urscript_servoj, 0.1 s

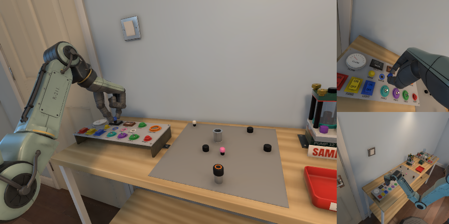R joints -42 9 125 -19 -101 22, 475 288 104, 0 -1 -100, 98 18 0, 2, tips 20 41 148, 22 71 150, 8 54 76, -13 52 67. Torso joints 588. Camera 244 -344 333, 57 74 -35, 76 -64 -12
servoj([-0.7309, 0.1513, 2.1874, -0.3325, -1.7573, 0.3892])
rq_move(250)
set_thumb([0.020, 0.041, 0.148])
set_index([0.022, 0.071, 0.150])
set_middle([0.008, 0.054, 0.076])
set_ring([-0.013, 0.052, 0.067])
set_torso([0.588])

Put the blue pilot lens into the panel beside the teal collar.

servoj([-0.7547, 0.1357, 2.1439, -0.3383, -1.7031, 0.4306])
rq_move(255)
set_thumb([0.021, 0.050, 0.146])
set_index([0.023, 0.062, 0.147])
set_middle([0.008, 0.053, 0.076])
set_ring([-0.013, 0.051, 0.068])
